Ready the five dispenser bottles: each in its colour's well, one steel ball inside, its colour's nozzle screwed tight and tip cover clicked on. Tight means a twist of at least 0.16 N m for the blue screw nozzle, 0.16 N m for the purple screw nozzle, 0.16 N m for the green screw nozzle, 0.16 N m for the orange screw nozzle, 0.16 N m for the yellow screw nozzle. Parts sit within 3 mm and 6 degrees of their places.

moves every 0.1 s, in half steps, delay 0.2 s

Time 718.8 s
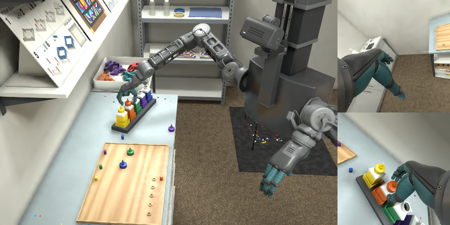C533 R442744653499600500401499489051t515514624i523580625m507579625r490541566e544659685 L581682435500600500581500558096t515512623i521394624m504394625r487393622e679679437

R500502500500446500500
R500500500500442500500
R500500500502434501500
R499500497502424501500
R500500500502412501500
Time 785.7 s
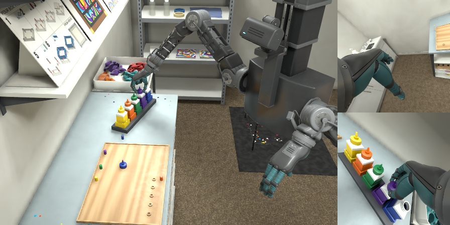C533 R456744687500600499400500509026t514526624i525566625m506568625r490541558e535631661 L581682435500600500581500558096t515512623i521394624m504394625r487393622e679679437

R502502501501610498500t504520494r500501499e488512503
R499502502501610498500
R499502502503612499500
R500502500503612499500e446538484
R500502500501604498500
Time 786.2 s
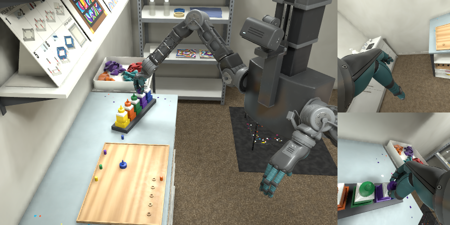C533 R456744687500600499454501589026t516526624i525566625m506568625r490543556e534631661 L581682435500600500581500558096t515512623i521394624m504394625r487393622e679679437

R500502500501566498500
R502502501501526498500
Rt502517496i498492498m500491497
Rt501515496i498493498m500492497
Rt501512497i498494498m500493498
